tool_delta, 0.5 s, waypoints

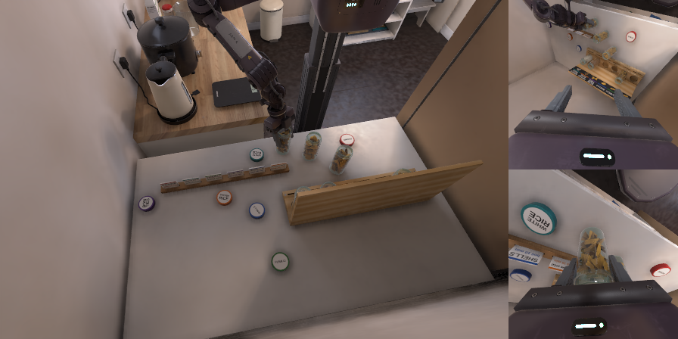R 86 781 579, 23 94 -26, 74 0 67, 58. L 427 320 684, -40 76 -51, 82 54 17, 80. Base. Camera 862, -4 87 50, 100 4 0

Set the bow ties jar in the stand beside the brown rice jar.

R408476463506498516491 L500500500 B500500500
